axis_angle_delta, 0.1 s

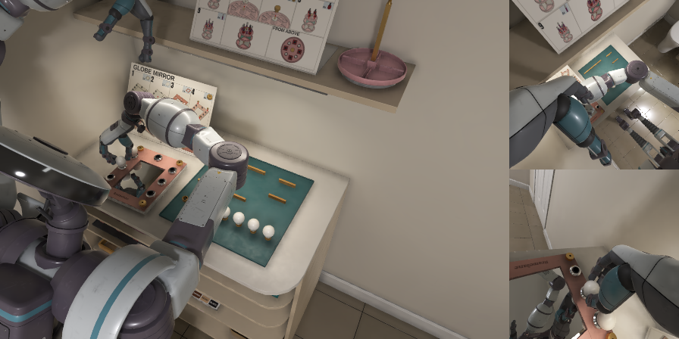R 613 354 77, 0 0 -100, -60 80 0, 29, tips 21 33 153, 34 84 155, 9 81 154. L 574 154 588, -68 0 -74, -71 27 65, 119, tips 21 14 152, 30 -130 154, 6 -130 154. Base. Camera -89 -512 1017, 65 28 -70, 42 -91 3

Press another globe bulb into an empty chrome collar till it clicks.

right position: 0.0 0.0 0.1; rotation: -0.79 -0.59 0.17 0.2; gripper: 3.1; thumb: 0.1 0.0 0.0; index: 0.0 0.1 0.0; middle: 0.0 0.1 0.0
left position: 0.0 0.0 0.0
base: 0.0 0.0 0.0
